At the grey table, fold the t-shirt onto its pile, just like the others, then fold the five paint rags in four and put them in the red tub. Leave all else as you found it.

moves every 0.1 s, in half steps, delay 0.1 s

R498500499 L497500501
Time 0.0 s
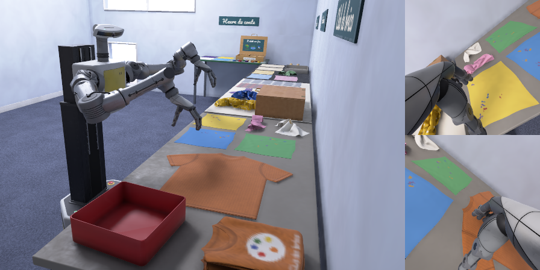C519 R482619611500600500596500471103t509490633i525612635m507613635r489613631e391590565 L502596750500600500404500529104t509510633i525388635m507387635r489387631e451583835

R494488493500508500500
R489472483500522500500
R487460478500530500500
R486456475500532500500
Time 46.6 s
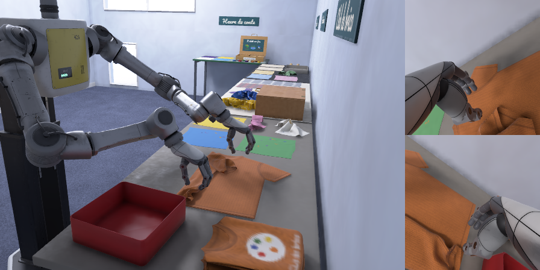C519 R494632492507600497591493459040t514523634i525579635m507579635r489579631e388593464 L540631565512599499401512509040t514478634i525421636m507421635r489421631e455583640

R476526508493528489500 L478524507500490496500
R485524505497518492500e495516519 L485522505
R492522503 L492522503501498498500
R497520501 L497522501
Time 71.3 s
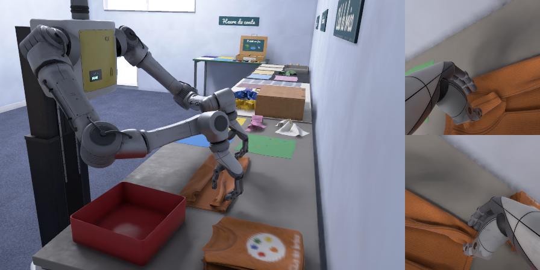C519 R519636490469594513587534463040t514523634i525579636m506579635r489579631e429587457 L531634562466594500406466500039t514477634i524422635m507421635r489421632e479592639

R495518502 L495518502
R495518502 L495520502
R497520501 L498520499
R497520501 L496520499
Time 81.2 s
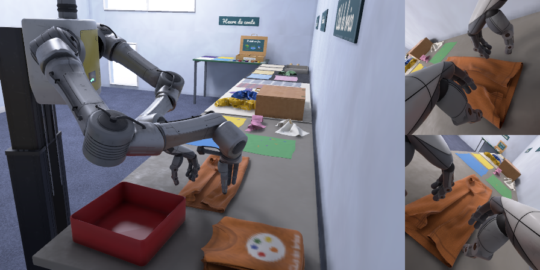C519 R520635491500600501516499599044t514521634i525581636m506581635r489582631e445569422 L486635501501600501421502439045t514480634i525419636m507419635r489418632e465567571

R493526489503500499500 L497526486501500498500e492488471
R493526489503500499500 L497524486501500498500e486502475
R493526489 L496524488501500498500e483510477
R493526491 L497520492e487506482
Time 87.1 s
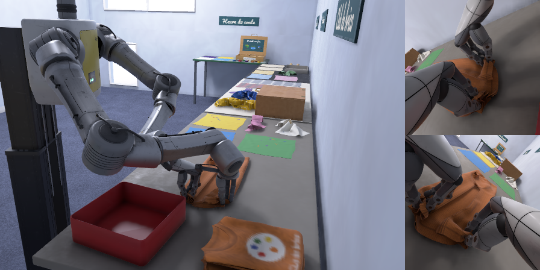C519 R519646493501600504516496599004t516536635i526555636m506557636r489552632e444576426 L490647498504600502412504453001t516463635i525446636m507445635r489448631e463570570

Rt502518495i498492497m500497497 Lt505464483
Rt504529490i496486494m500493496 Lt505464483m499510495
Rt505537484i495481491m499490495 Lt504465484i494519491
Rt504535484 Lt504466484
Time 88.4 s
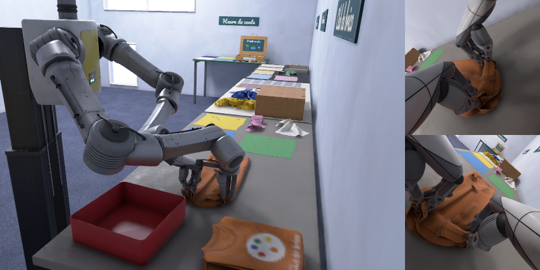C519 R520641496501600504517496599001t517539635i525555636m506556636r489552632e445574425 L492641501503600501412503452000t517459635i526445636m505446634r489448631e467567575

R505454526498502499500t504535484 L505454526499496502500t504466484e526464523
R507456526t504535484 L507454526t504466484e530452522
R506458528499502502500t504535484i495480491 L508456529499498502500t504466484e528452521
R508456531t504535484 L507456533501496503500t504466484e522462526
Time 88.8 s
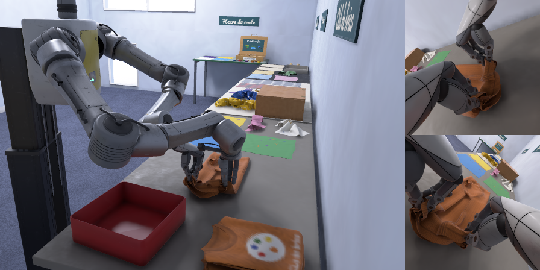C519 R522631501501600502518497598001t517539635i525555636m506556636r489552632e449570426 L493630506502600500413502451000t517459635i526445636m505446634r489448631e473558580

R507456533498502499500t504535484 L508456535t504466484
R508458535498502499500t504535484 L510458536499496502500t504466484e520466531
R508460535t504535484 L510460536t504466484e524450528
R510462536498502499500t504535484 L510460536499498502500t504466484e522448532
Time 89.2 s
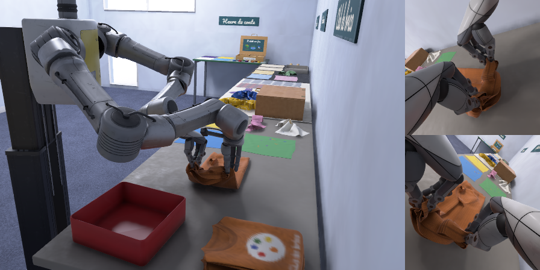C519 R524621508500600502519498598001t517539635i525554636m506556636r489552632e453567428 L495621513501600500414501448000t517458635i526445636m505446635r489448631e477551587

R509462538t504535484 L509460538t504466484e519450529
R509462540498502499500t504535484 L510462540501496503500t504466484e518440531
R510466542t504535484 L512466543t504466484e516444532
R510468542499502502500t504535484 L511466545499496502500t504466484e512462537
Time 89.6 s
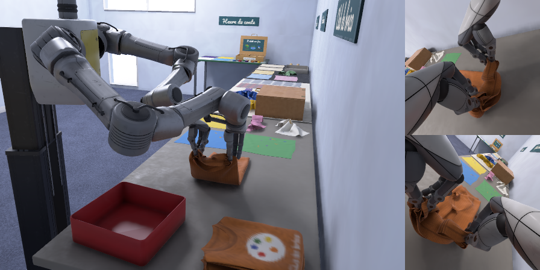C519 R526613515501600500521500598001t517539635i525554636m506556636r489552632e459565433 L498613522500600500415500447000t517458635i526445636m505446635r489448631e481540595

R512468543499504502500t504535484 L511468545t504466484e509472544
R512470543t504535484 L513470545499496502500t504466484e507474543
R512472543498502499500t504535484 L513472545t504466484
R512476543t504535484 L513476545t504466484
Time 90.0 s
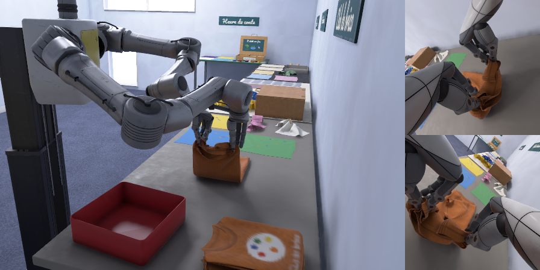C519 R529606524499600500523500597001t517539635i525554636m506556636r489552632e465563439 L501606531499600499417499445000t517458635i526445636m505446635r489448631e483534604

R511478545498502499500t504535484 L512478547500498500500t504466484
R510482547t504535484 L512482547499496502500t504466484
R510488547498502499500t504535484 L511488549t504466484
R513492545t504535484 L511494549501496503500t504466484
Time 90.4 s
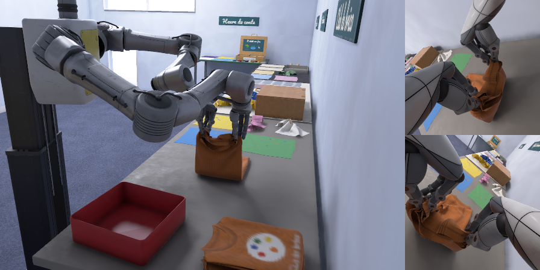C519 R532602532499600499524501597001t517539635i525554636m506556636r489552632e469561444 L503601539499600498418498443000t517458635i526445636m505446635r489448631e483532612

R513496545498502499500t504535484 L512498547t504466484
R511500545t504535484 L512502547500496500500t504466484e496488539
R511506545498502499500t504535484 L512506547t504466484
R511510545t504535484 L512510547499498502500t504466484
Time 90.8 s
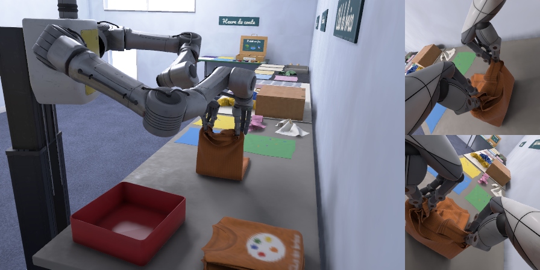C519 R535601542499600497525503597001t517539635i525554636m506556636r489552632e474561453 L506600549498600498419497441000t517458635i526445636m505446635r489448631e482530621

R511514545500504500500t504535484 L512516547499496502500t504466484
R512516543t504535484 L513518545t504466484
R512520543499502497500t504535484 L511520545499498502500t504466484
R510522542499502497500t504535484 L512522543499498502500t504466484
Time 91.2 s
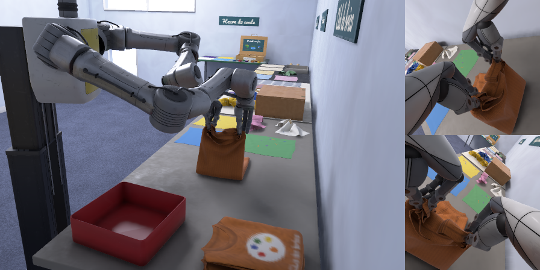C519 R538605552498600497527504596001t517539635i525554636m506556636r489552632e477562464 L510604560497600498420496440000t517458635i526445636m505446635r489448631e480532633

R510522540498502499500t504535484 L512524543498496499500t504466484
R509526538498502499500t504535484 L510528542498496499500t504466484e491508529
R509528538t504535484 L510530540t504466484e491504531
R509528538498502499500t504535484 L509530538500498500500t504466484
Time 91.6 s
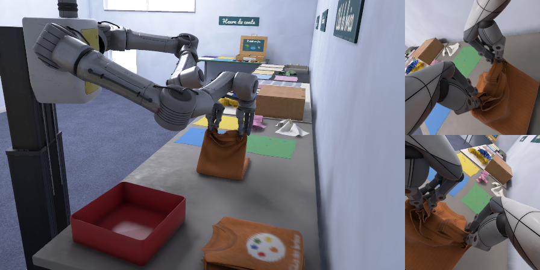C519 R540609560498600495528505596000t517539635i525554636m506556636r489552632e479563471 L512608568496600497422495438000t517458635i526445636m505446635r489448631e478533638

R508528535t504535484 L509530538500496500500t504466484
R507532533500502500500t504535484 L508534535499496502500t504466484e486528525
R508534531501504498500t504535484 L509536533t504466484e486528527
R508536531499504497500t504535484 L508538531500498500500t504466484e488524521
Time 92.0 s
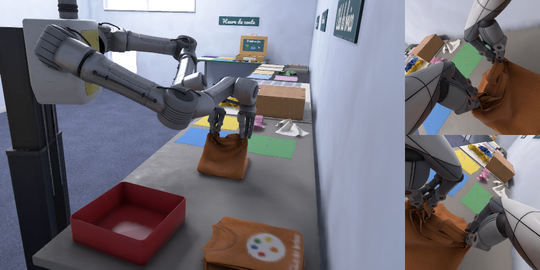C519 R543615568498600495529506596000t517539635i525554636m506556635r489552632e480565480 L514615576495600496423494436000t517458635i526445636m505446635r489448631e475537644

R506538528498502499500t504535484 L508538531500496500500t504466484
R505536526t504535484 L508538529498496499500t504466484
R505538526498502499500t504535484 L505540526498496499500t504466484
R504538523t504535484 L503540525t504466484
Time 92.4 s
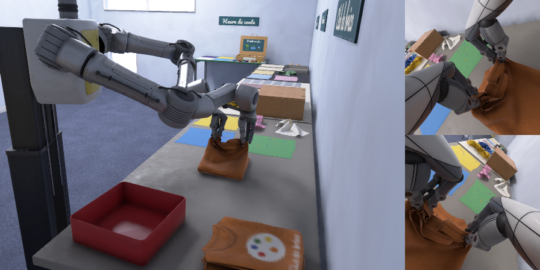C519 R545624575497600494531507595000t517539635i525554636m506556635r489552632e479568492 L517624584495600495425493434000t517458635i526445636m505446635r489448631e472544649

R505538521t504535484 L504540523499498502500t504466484
R504538519501502498500t504535484 L505542521499498502500t504466484
R503540516498504499500t504535484 L504542517500496500500t504466484e496516500
R500530511t504535484 L502532511t504466484
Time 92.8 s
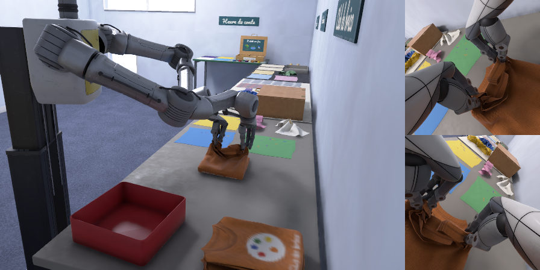C519 R546632579497600493532507595000t517539635i525554636m506556635r489552632e478569498 L518632588493600495426492433000t517458635i526445636m505446635r489448631e470547650

R499514504t504535484 L500514504t504466484
Rt504535484 Lt504466484
Rt504535484 Lt504466484
Rt504535484 Lt504466484
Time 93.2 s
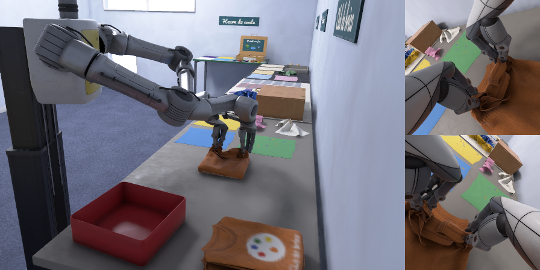C519 R546636581497600492533508594000t517539635i525554636m506556635r489552632e477570502 L518636590494600495427492432000t517458635i526445636m505446635r489448631e470549650

Rt504535484 Lt504466484
R499500497t504535484 Lt504466484
R498500495t504535484 L498500495t504466484
Rt504535484 Lt504466484
Rt504535484 Lt504466484
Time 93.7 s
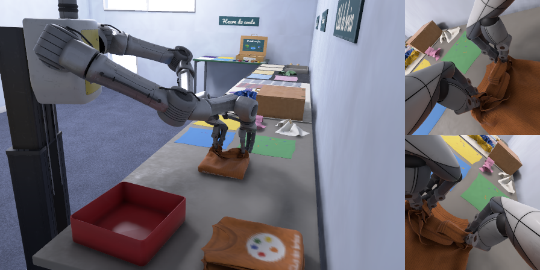C519 R547636580497600492533508594000t517539635i525554636m506556635r489552632e477570501 L518636590494600495427492432000t517458635i526445636m505446635r489448631e470549650

Rt504535484 Lt504466484
Rt504535484 Lt504466484
R498498499t504534485m500490495 Lt504467484i494519491m501508496
Rt502521492i498492497m501499498r500508501 L498500499t502481491i498506497m501499498r500492502
R498496499t499498498i500512500m501515500r500522502 L499498502t498506499i499488501m501488500r500479502
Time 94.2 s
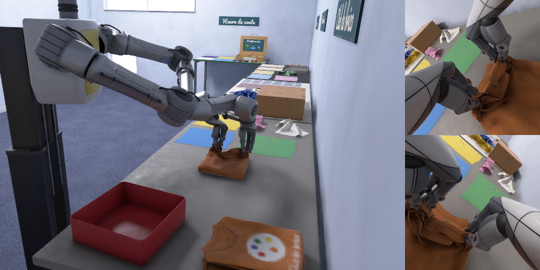C519 R547636580497600492533508594001t517539635i525555636m506556636r489552632e478570501 L518636590494600495427492432000t517458635i527445636m507446635r489448631e470549650

R497496501t497483499i501524500m500520500r500525501 L499496502t496522500i499480500m500475501r500474502
R497496501t496478500i500523499m500517499r500520499 Lt496525501i499479500m500478501r500483499
R498498499i500517499m500513500r500510498 L498496499t497517500i499483498m500485500r500492498
R498496499t499494500i500506499m500507500 L499496502t499505500i499492499m500495500r500495498
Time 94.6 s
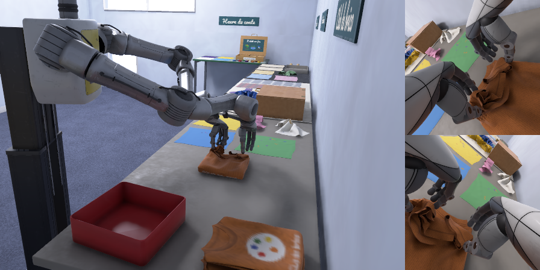C519 R547635581497600492533508594042t514520634i525580636m507578635r489580632e478569502 L518635590494600495427492432043t514480634i525422636m507420635r489422632e470548651

R497496501t500499500i500501500 L499496502m500499500
R497496501t500501500 Lt500499500
L500496500
R496496499m500499500 L498496499
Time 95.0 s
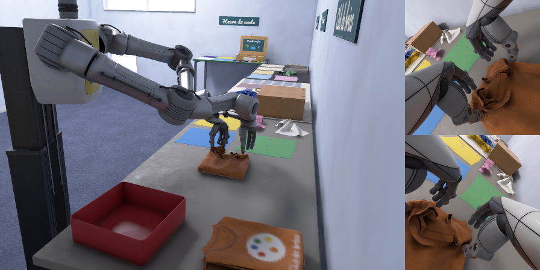C519 R547634581497600492533508594046t514520634i525581636m506582635r489581631e478569502 L519634591494600495427492432045t514480634i525418635m507419635r489418631e470548651

R494490498503498499500 L496492499501498498500
R495486496505498498500 L495486496503496497500
R493484495507498498500e505494482 L494484493504494495500
R493484495507498498500 L495484492504494495500
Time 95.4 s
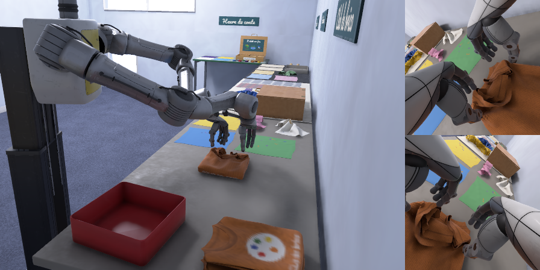C519 R546631581499600495532505595045t514520634i525581636m506581635r489581631e478569499 L518631590496600496428495430045t514480634i525418635m507419635r489418631e470547651

R494484493505498498500 L494486493504494495500
R493486495505498498500 L494486493506494496500
R493484495507498498500 L494486493505494498500
R492486493506496500500 L495486492503494497500
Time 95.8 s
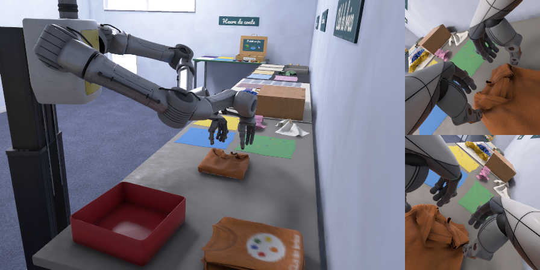C519 R546628580500600499531501595045t514520634i525581636m506581635r489581631e478569494 L518628589499600499432499427045t514480634i525418635m507419635r489418631e471547649

R489490485507494498500 L491490484506496496500e512490479
R487494478508494497500 L490494477507496494500
R487496472509496499500 L489494472507496492500
R487494472509494499500 L489494472509496493500
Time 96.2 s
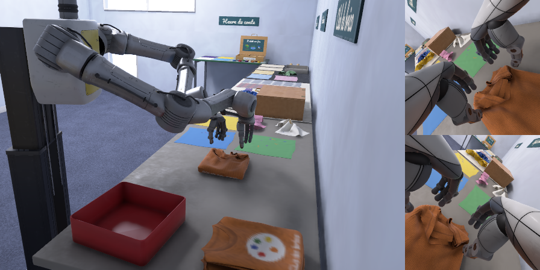C519 R544626578502600504527496596045t514520634i525581636m506581635r489581631e478571489 L516626586503600503434504425045t514480634i525418635m507419635r489418631e473546645

R487494473510494497500 L489496472508496495500
R487494473510494497500 L488496474507496494500
R487496473509494499500 L489496472507498494500
R488496476509494499500 L490496475507498494500
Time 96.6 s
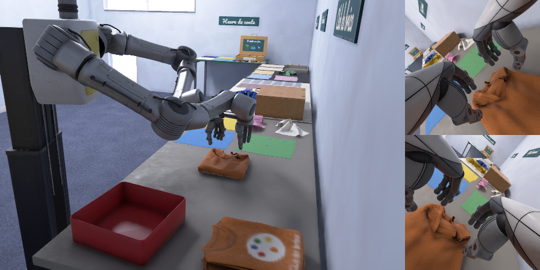C519 R542625572503599511523489597045t514520634i525581636m506581635r489581631e476574480 L515625581508599508436511424045t514480634i525418635m507419635r489418631e475548638

R491498484 L492498486
hold
L497502501
hold
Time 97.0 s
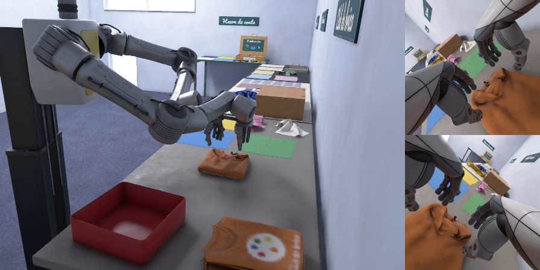C519 R541624569503599514521485597045t514520634i525581636m506581635r489581631e474575475 L514624578510599511437514424045t514480634i525418635m507419635r489418631e476549634

hold
R497502497i500499500r500499500 L498502495
R491504477503498499500t501503500i500496500m500497500r500496500 L490504477503500499500t501496500i500503500m500504500r500503500
R487508456504496500500t500503500i500498500m500499500 L481508459503502497500i500505500m500505500r500504500e508510456
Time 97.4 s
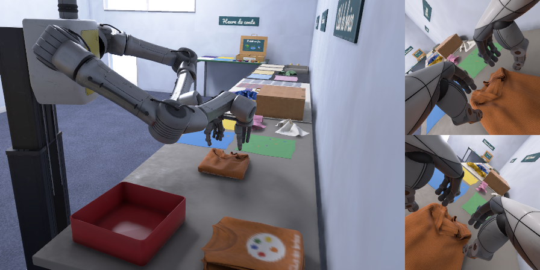C519 R540624568503599515520485597043t514521634i525580636m506580635r489580631e474575474 L513625576510599511437515424043t514479634i525419635m507420635r489419631e477550632

R485510443504494500500t501513498i499493499m500496499 L477510448503502497500t500499500i501500500m499500500e508510450
R485510443504494500500t500501500i500498500m500498500 L476510446503502497500t501491499i500504500m500501500
R486510446504494500500t500503500i500497500 L477510448505502498500t500499500i500501500
R486510448504494500500t500511498i500493499m500496500 L476510450503502497500t500495499i499503499
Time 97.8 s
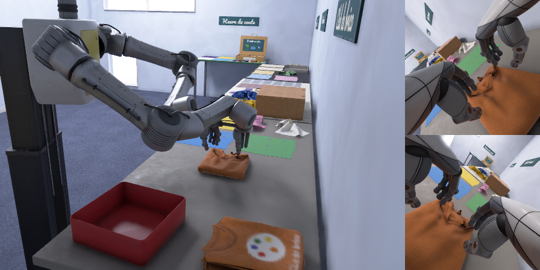C519 R538626556503598518516481597034t515526634i525575635m506577635r489578631e470577463 L509627565512598514436518425033t515472634i525423635m507422635r489422631e478554621

R486510446504494500500t500498500i500501500m500499500 L476510450503502497500t499503500i500500501
R485512449504494500500t499495501 L476512450503502497500i500500501e500510449
R488522457506494500500 L480520458504502495500
R491532467506494500500 L484530468504502495500
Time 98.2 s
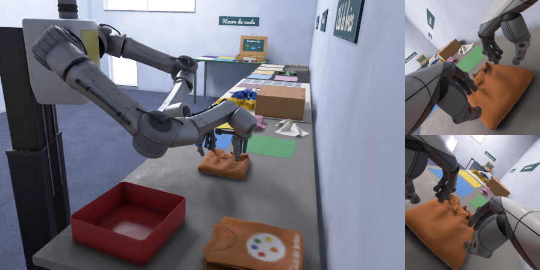C519 R535628546503598522512478597033t515526634i525576635m506576635r489578631e466578457 L505629556514598516436521426035t514475634i525424636m507423635r489422631e478557613

R492536471506496500500 L486536475504500495500i500500499
R492532476506496500500 L487534478504500495500
R493522485 L490522486
hold
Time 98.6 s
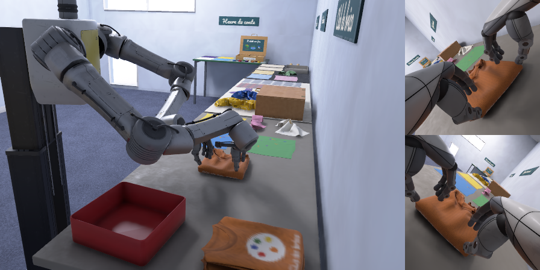C519 R534636540502596527509473596035t514525634i525576635m506576635r489578631e462582454 L502636550517597520436526428035t514475634i525424635m507423635r489422631e475563603

hold
L497500503500500500500
hold
hold
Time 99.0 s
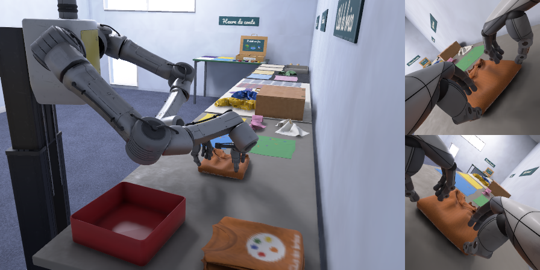C519 R534636540502596527509473596035t514525634i525576635m506576635r489578631e462582454 L502636550517596520436526428036t514475634i525424635m507423635r489422631e475563603

hold
L499502504
R499500504
hold
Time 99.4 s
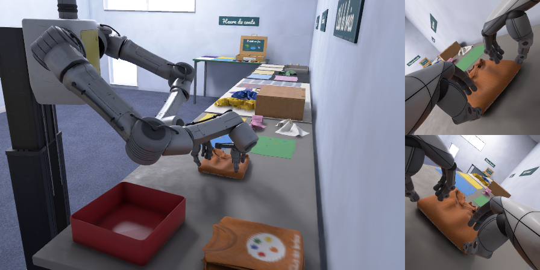C519 R534636540502596527509473596035t514525634i525576635m506576635r489578631e462582454 L502636550517597520436526428036t514475634i525424635m507423635r489422631e475563603

hold
hold
R497510503 L500510504
R499518504 L502518505
R499524504 L502522505
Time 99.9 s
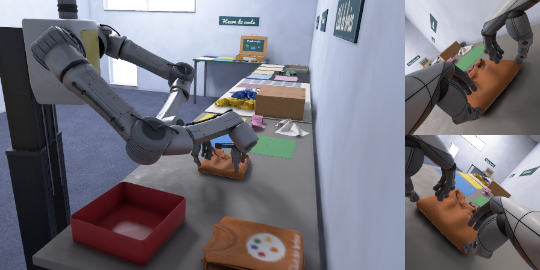C519 R534636540502596527509473596035t514525634i525576635m506576635r489578631e462582454 L503637550517597520436526428036t514475634i525424635m507423635r489422631e475563603

R499522504e507500511 L503522503
R499522504 L503522503
R501520503 L503522503e500500496
R499518504 L500516504
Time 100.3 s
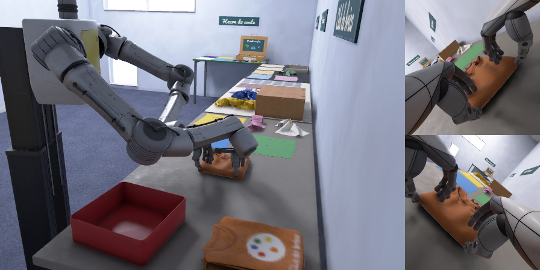C519 R534641541502596527509473596035t514525634i525576635m506576635r489578631e462583456 L504641551517597520436526428036t514475634i525424635m507423635r489422631e474566602

R497512503 L499512504
R497508503 L499510504
R497508501 L499510502
R499510502 L499510502
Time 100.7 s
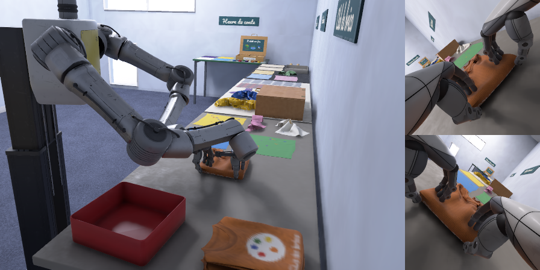C519 R534644541502596527509473596035t514525634i525576635m506576635r489578631e462584458 L504644551517596520436526428036t514475634i525424635m507423635r489422631e474566602

R499510502 L499510504
R499508504 L499510504
R497508503 L499508504
R497506503
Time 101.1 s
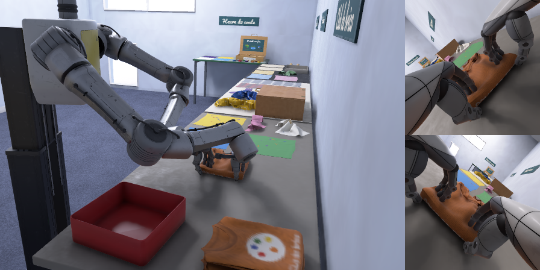C519 R535646541502596527509473596035t514525634i525576635m506576635r489578631e462585459 L504646552517596520436526428035t514475634i525424635m507423635r489422631e473567602

hold
Lt500501501
Rt500499500 L499506502
Rt500501500i500499500m500499500r500498500 Lm500501501r500501500
R499506504t501504500i500495500m500496500r500495500 L500508504t500497500i500504500m500505500r500504500
R500504506r500495500 L502508507t501496500
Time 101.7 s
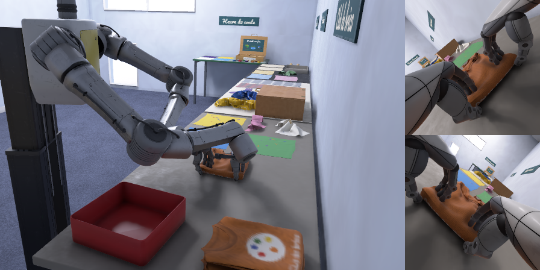C519 R535646541502596526509474596033t515526634i525576635m506575635r489576631e462585459 L504646551517597519436526428034t515474634i525424635m507424636r489423631e473567602

R499504508t501504500i500495500m500496500r500495500 L503508508i500504500m500506499r500504500
R499502508t500503500i500495500m500496500r500495500 L503506508t500497500i500504500m500505500r500504500
R497502507t500503500i500495500m500496500r500495500 L502504507t500498500m500505500r500504500
R497502507t500503500i500495500m500496500r500495500 L502504507t500497500i500504500m500505500r500504500
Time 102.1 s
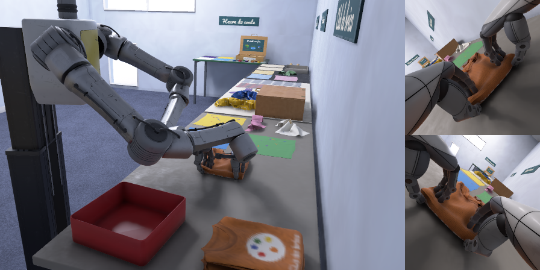C519 R535646543502596527509473596023t515531634i525569636m506570635r489570631e462585460 L505646552517597519436526428023t515469634i525429635m507430635r489429631e473567602

R497502507t501504500i500494500m500496500r500495500 L502504507i500504501m500505500r500504500
R500502506i500494500m500496500r500494500 L502504507t500497501m500506500r500504500
R500500506t501504500i500494499m500496500r500494500 L502504505t501497501i500505500m500506500r500504500
R500500506t501504500i500493499m500496500r500494500 L502504505t501495500i500507499m500506499r500504500
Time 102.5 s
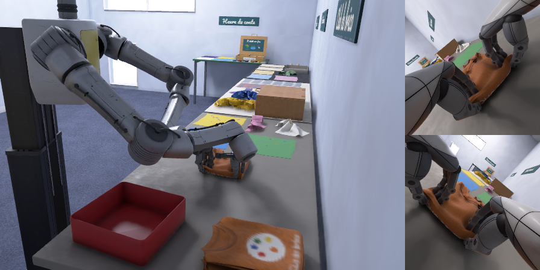C519 R535646544502596527509473596014t516534634i525563636m506565635r489562632e463585461 L506646553517597520436526428016t516467635i525434636m507435636r489434631e473567603

R499502508t501505500i500494500m500495500r500494500 L502504507t501493499i500507499m500507499r500504500
R500502506t501505500i500495500m500495500r500494499 Lt501493499i500506499m500507499r500504500
Rt501506500i500493499m500495500r500493499 L499504504t501493500i500505500r500504500
Rt501507500i500493499m500495500r500494499 Lt500498499i500505500m499501499r500504500
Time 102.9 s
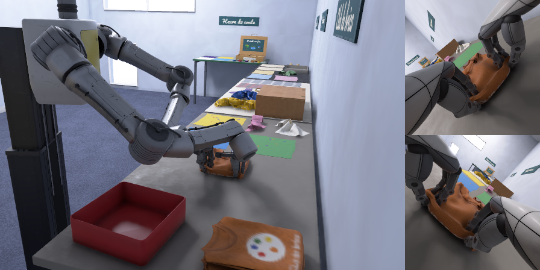C519 R535646545502596527509473596006t516536635i526558636m506560636r489555632e463585461 L506646554517596520436526428009t516465635i525440636m507439636r489439631e474567604

Rt500502499i499493498m500494499r500496500 Li500506500r500504500
R499504502i499498499m500494499 Li499508499r500505500
Rm500493499 Lt501491498i498505498m500503499r500506500
Rt502514497i498495498m500498498 Lt503478493i497511495m500506497
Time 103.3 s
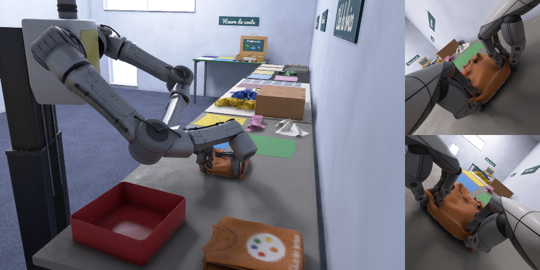C519 R535646545502596527509473596005t516534635i526556636m507556636r489552632e463585461 L506646554517596520436526428009t516467635i526444636m506439635r489443632e474567604

Rt503526492i497488495m499495496 Lt504467487i496516492m500509496
Rt505536485i495482492m499492494 Lt504465485i496519491m499510496
Rt505537484i495480491m499490495 Lt504466485
Rt505536484i493482492 L497504501t504467485
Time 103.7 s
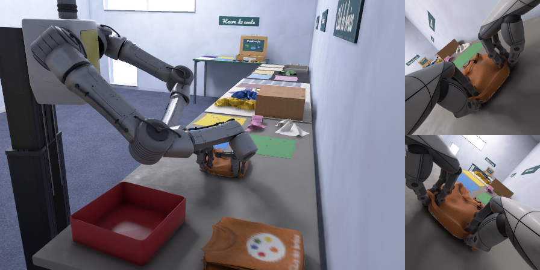C519 R535646545502596527509473596002t516537635i528554635m507558636r489552632e463585461 L506646554517596520436526428004t516463634i524443636m506440635r489445632e474567604

Rt505536483 Lt504466485i497520491m500510495r500503499
Rt505536483i493482491m499488494 Lt504466485
Rt505536484 Lt504466485
Rt505536484 Lt504466485m500511495
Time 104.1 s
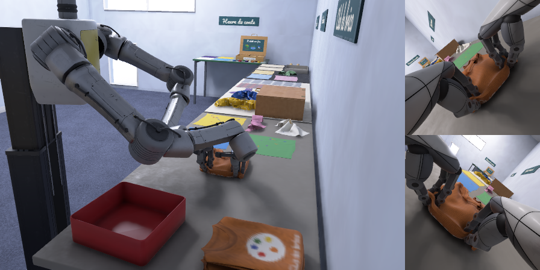C519 R535646545502596527509473596001t516538635i527555636m506558636r489552632e463585461 L506646554517596520436526428003t516462634i528445636m507440636r489446632e474567604

Rt505536484i493481491 Lt504466485
Rt505536484 Lt504465485
Rt505536484 Lt504465485
R499498504t505536484 L497500503t504465485
R500494506t505536483 L498494506t504465485i492519492
R502490507t505536483 L499490508t504465485
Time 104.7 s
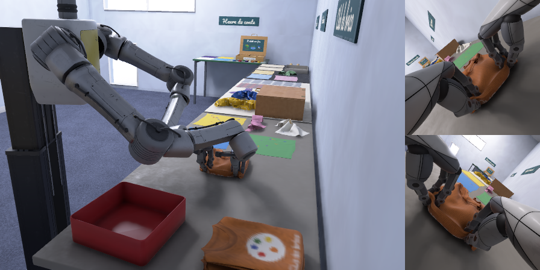C519 R535645545502596527509473596001t516539635i527555636m506558636r489552632e463585461 L506645555517596520436526428003t516462635i528445636m508440636r489447632e474566605

R501488509t505536484 L499490508t504465484m498512494
R501486509t505536484 L496488509t505464484i492520491m498513494
R500486506t505536484 L497488507t505464484
R500488506t505536484 L497488507t505463484e507484505
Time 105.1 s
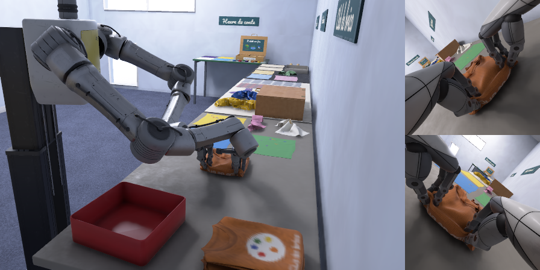C519 R536643547502596527509473596001t517539635i527555636m506558636r489552632e464584461 L506643556517597520436526427003t516462635i526445636m506441636r489447631e474565606

R501488509t505536483 L497488507t505463484
R501478513t505536483 L501478513t505463483i495521490
R504468519498502499500t505536483 L503468520499498502500t505463483
R505462521t505536483 L502462522497498501500t505463483
